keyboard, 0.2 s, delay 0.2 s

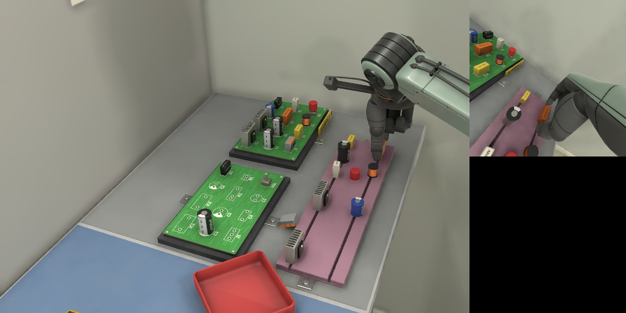R 257 563 852, 0 100 0, 43 0 90, 31, tips 19 21 148, 19 91 149, 8 53 90, -13 48 79. Base. Camera 603, -4 56 83, 100 7 0

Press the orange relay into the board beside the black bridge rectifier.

> x4 thumb 0 3 0 index 0 -3 0
